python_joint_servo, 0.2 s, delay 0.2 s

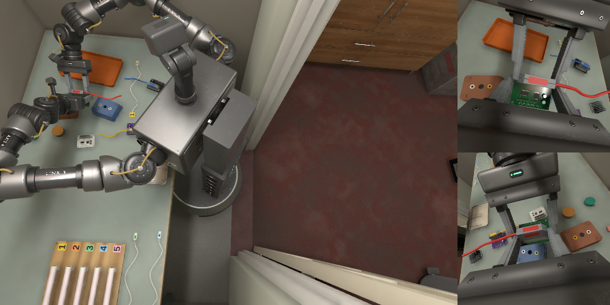R joints 107 6 -112 78 -28 46 -106, 522 104 191, -32 63 -71, 90 43 -3, 54. L joints 114 44 -120 123 -27 0 -77, 515 118 170, 27 -64 -72, -91 -41 2, 74. Torso joints 655. Base. Camera -220 316 1142, 8 -30 -95, -86 -50 8
right.servo_j([1.867, 0.101, -1.953, 1.368, -0.488, 0.797, -1.847])
right.gripper.move(0.054)
left.servo_j([1.997, 0.766, -2.088, 2.139, -0.468, 0.002, -1.338])
left.gripper.move(0.074)
torso.move(0.655)
base.move(0.000, 0.000, 0.000)

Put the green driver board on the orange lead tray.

right.servo_j([1.847, 0.123, -1.965, 1.424, -0.457, 0.711, -1.892])
right.gripper.move(0.044)
left.servo_j([1.998, 0.766, -2.088, 2.141, -0.468, -0.002, -1.334])
left.gripper.move(0.064)
